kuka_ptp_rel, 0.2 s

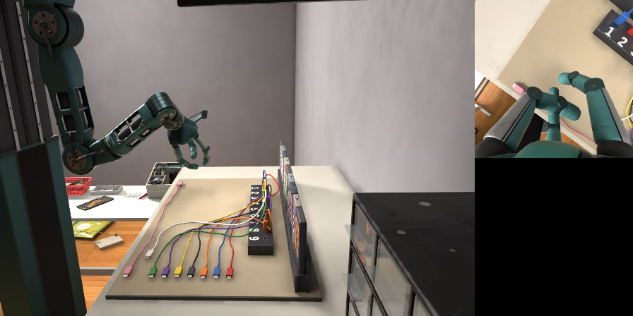R joints -11 -2 129 58 -101 100, 372 190 113, 30 34 -89, 33 -91 -24, 27, tips 0 30 106, 15 9 152, -15 9 153. Torso joints 731. Base. Camera 759 -858 436, -23 93 -27, 97 24 -3

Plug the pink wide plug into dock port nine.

PTP_REL {A1 -1.19, A2 -0.48, A3 -1.43, A4 3.46, A5 0.54, A6 6.47}
GRIP(26.6)
SET_thumb({thumb_x 0.0, thumb_y 0.1, thumb_z 1.0})
